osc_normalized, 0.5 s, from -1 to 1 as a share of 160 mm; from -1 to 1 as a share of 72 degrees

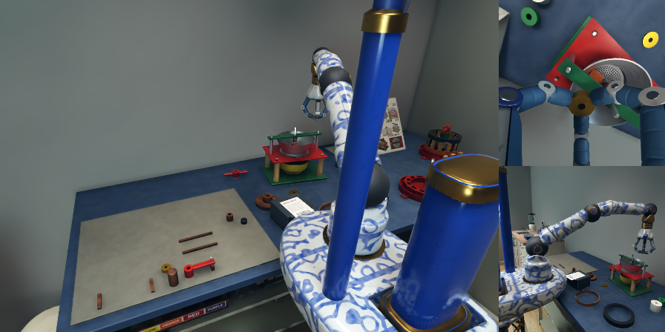R 622 -236 257, 0 1 -100, -2 100 1, 21, tips 0 -20 131, 16 9 132, -15 8 131. Base. Camera -415 500 686, 82 -34 -47, -39 -92 0

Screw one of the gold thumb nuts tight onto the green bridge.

[0.003, -0.128, -0.092, 0.001, 0.001, -0.011, 0.91, 0.000, 0.000, 0.000, 0.000, 0.000, 0.000, -0.003, 0.006, 0.007, 0.000, 0.000, 0.000]
